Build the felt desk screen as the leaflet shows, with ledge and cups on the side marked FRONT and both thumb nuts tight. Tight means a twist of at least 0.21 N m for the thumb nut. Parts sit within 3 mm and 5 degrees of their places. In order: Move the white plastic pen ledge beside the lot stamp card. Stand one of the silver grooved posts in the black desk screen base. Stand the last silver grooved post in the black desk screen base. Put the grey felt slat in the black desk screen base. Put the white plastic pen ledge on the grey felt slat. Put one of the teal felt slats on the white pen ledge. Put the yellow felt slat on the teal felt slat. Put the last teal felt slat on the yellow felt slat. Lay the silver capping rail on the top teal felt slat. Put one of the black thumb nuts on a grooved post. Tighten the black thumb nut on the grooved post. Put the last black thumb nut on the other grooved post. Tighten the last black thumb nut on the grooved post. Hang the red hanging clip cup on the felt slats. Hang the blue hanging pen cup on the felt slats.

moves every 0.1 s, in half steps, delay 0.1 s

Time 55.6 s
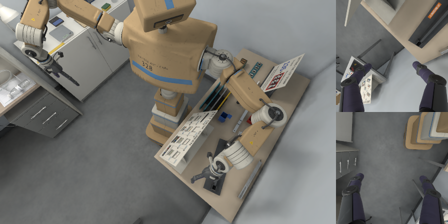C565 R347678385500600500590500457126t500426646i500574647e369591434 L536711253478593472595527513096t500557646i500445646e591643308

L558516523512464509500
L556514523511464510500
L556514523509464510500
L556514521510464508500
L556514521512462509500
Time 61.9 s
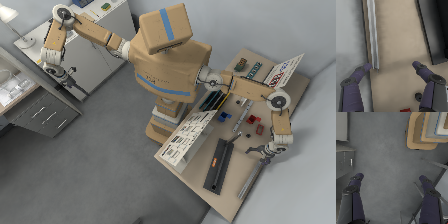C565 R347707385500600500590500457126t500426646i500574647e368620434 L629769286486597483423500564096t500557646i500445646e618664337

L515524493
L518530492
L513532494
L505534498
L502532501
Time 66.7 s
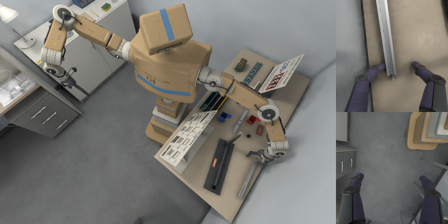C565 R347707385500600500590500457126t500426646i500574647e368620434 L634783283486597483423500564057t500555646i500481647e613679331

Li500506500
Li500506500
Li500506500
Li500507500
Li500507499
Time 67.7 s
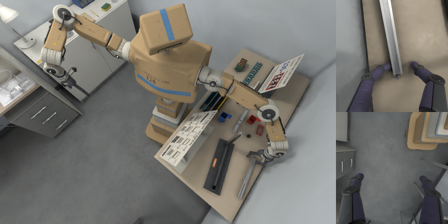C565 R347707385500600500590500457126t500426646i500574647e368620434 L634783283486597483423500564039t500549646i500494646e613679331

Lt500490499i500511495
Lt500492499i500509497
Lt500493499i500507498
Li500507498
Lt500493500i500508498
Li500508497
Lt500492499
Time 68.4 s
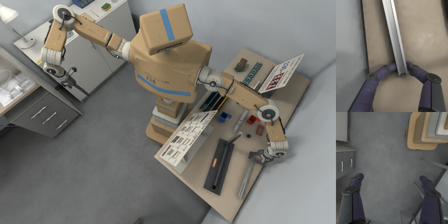C565 R347707385500600500590500457126t500426646i500574647e368620434 L634783283486597483423500564016t500538646i500505644e613679331

hold
Li500508496
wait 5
L493484508
L486472514
L483466517i500509495
L483468517
L486472514
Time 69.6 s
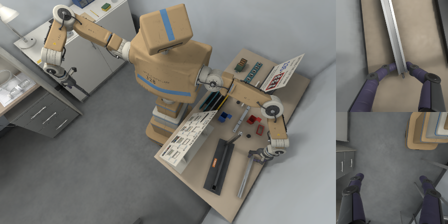C565 R347707385500600500590500457126t500426646i500574647e368620434 L631778285486598483423500564016t500538646i500505644e616670334

L490480509
hold
hold
hold
R499494504 L499492504i500510494
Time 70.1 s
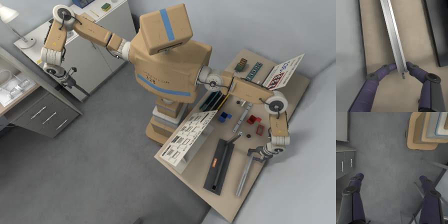C565 R347707385500600500590500457126t500426646i500574647e368620434 L629775286486597483423500564016t500537646i500505644e617668335

R499486504e501488498 L499482504e500488500
R499474504e501474498 L499470502e498476499
R499462502e501462496 L501460503e499464497
R499450502e503454497 L499448502e500454500
R499444504e505452498 L499442502e501450503
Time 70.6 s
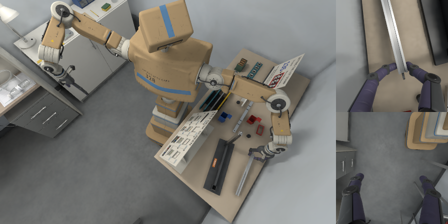C565 R347702385500600500590500457126t500426646i500574647e369615434 L629770286486597483423500564016t500537646i500505644e617663336

R499454504e503456499 L499450502e501458503
R499456504e501458498 L501452504e500458500
R499460504e499460497 L499456502e499460497
R499460502e499460497 L499458504e498462499
R499458502e499458497 L497456503i500511493e500460500
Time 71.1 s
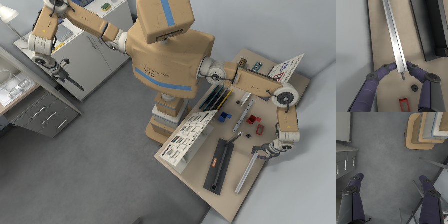C565 R347689385500600500590500457126t500426646i500574647e370603434 L629757286486598483423500564016t500537646i500505644e617650336

R499454504e501456498 L499452502e500458500
R499456504e501456498 L499454502e500458500
R499456504e501456496 L499452504e500458500
R499458504e499458496 L499454504e498458499
R499456504e499458497 L501454503e499458497
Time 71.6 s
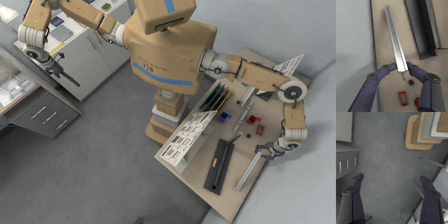C565 R347677385500600500590500457126t500426646i500574647e370589434 L629745286486597483423500564015t500537646i500505643e617637336

R499460504e499460497 L501458504e499462497
R499470502e495464496 L499468504e499470497
R499484504 L499482504e499484497
L499492502
R501500504
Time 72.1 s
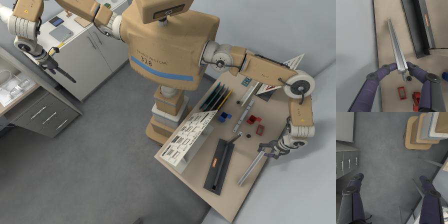C565 R347670385500600500590500457126t500426646i500574647e369582434 L629738286486598483423500564015t500537646i500506643e617631335

hold
hold
L497492501
L489480490503498499500
L482468474504498495500
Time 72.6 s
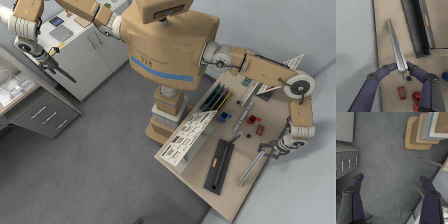C565 R347670385500600500590500457126t500426646i500574647e369582434 L629737286486598483423500564015t500537646i500506643e617630335

L474456461507498492500
L467450452509498493500
L462452448509496493500
L459458449512496491500
L456462446512496491500
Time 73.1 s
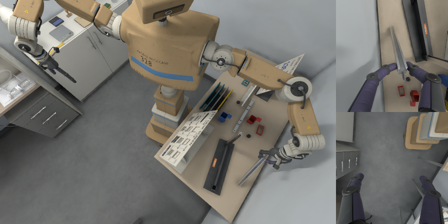C565 R347670385500600500590500457126t500426646i500574647e369582434 L622726273493599489421501562015t500537646i500506643e610638326

L451468448511498493500
R499498504 L463478463508500495500
L477484477506500496500
L484492486
L485494488501498496500
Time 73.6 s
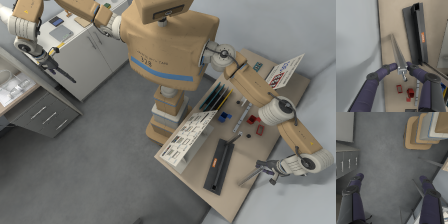C565 R347670385500600500590500457126t500426646i500574647e369582434 L613721262497600497421499561015t500538646i500506643e592638309

Re498500495 L490488488e455492473
L492486482501500496500e466490481
L492486482503500497500e479490488
L489482490507498498500e481486489
L489468494
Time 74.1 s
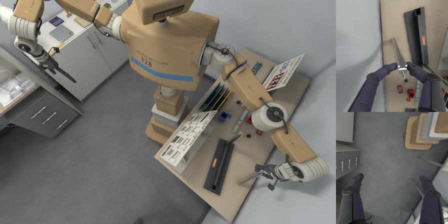C565 R347669385500600500590500457126t500426646i500574647e369582434 L611719257500600497420501561015t500538646i500506643e585636304

L494462500
L497470503501500498500
L500482506
hold
hold
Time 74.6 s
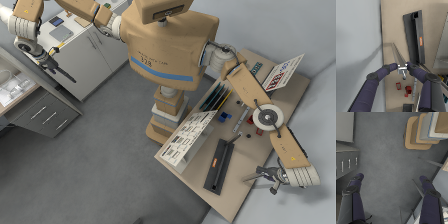C565 R347670385500600500590500457126t500426646i500574647e369583434 L609713256500600499420500560015t500538646i500506643e583633303

L498496506
hold
hold
L497494508
hold
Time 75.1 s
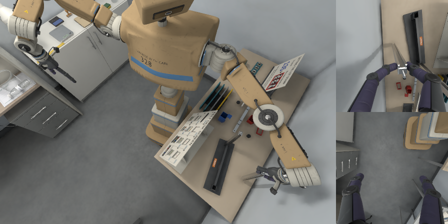C565 R347670385500600500590500457126t500426646i500574647e369583434 L610713256500600500420501560015t500538646i500506643e583633303

hold
hold
hold
hold
hold
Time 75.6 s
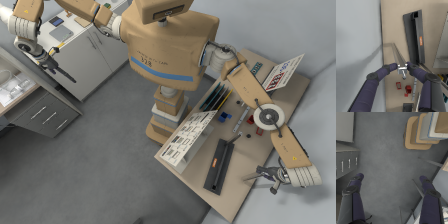C565 R347670385500600500590500457126t500426646i500574647e369583434 L610713256500600500420501560015t500538646i500506643e583633303

hold
hold
L492496510503508499500t500483497i500521485
L485496512506516500500t500471492i500532471e496492499
L477494515509524499500t500464488i500537462e500484500
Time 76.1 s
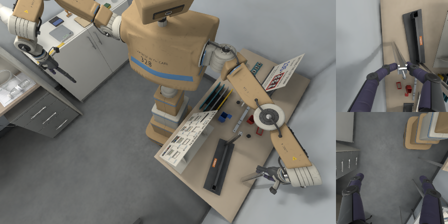C565 R347670385500600500590500457126t500426646i500574647e369582434 L609713257501600501422500563014t500537646i500507643e583632303

L474492518510530497500i500537463e500484500
L470492517508534496500t500464488i500536464
L469492514507536498500
L471490509506536500500
L475490504504536501500
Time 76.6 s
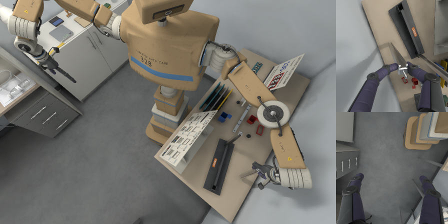C565 R347670385500600500590500457126t500426646i500574647e369582434 L602712259504600508444496583013t500537646i500507642e584628304

L474490501501538503500
L473488499501538503500
L475488499502536501500
L473488499501538503500
L474488497501538503500
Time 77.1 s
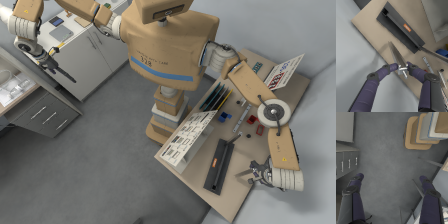C565 R347670385500600500590500457126t500426646i500574647e369582434 L596710258506600508472494596013t500537646i500507642e584626304

L475488497499536502500
L475488497499538502500
L477488498501538503500
L475488497501538503500
L475488499502538501500
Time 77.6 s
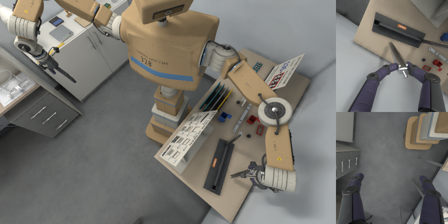C565 R347670385500600500590500457126t500426646i500574647e369582434 L589708256506600507511493599013t500537646i500507642e582623303

L475488499502538501500
L475488497502538501500
L475488497501536503500
L474488497502538501500
L475488497500538500500
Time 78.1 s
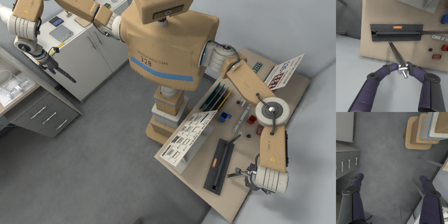C565 R347670385500600500590500457126t500426646i500574647e369582434 L582706254507600506545492589013t500537646i500507642e579620302

L475490497500536500500
L475488497502536501500
L475488497502538501500
L475488497502538501500
L475490497502538501500
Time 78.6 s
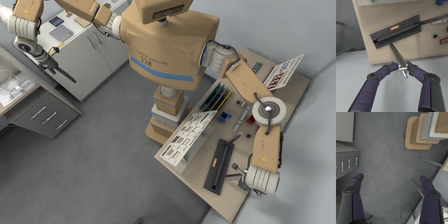C565 R347670385500600500590500457126t500426646i500574647e369582434 L576704252509600504573491568013t500537646i500507642e576618301

L475488497502538501500i500536466
L475488497502538501500
L475488497502538501500
L475488497502536501500e472488494
L475488497503536499500e472486496
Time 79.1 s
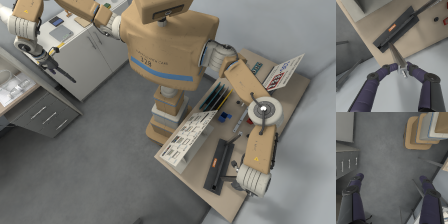C565 R347670385500600500590500457126t500426646i500574647e369582434 L569702250509600502592490538013t500536646i500507642e571616300

L477490498503538499500
L475490497502538501500
L476488495502536501500
L475488497503538499500
L477490498503538499500
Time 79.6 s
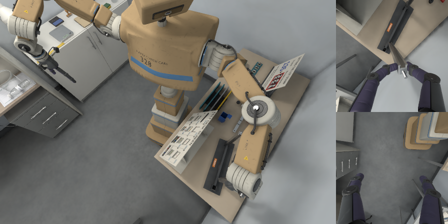C565 R347670385500600500590500457126t500426646i500574647e369582434 L562700248510599501599490504013t500536646i500507642e565613299

L477492498500538500500e482504496
L477496498497536503500e497508497
L479502499496536505500e509510499
L480506497495534509500
L482508498493528508500
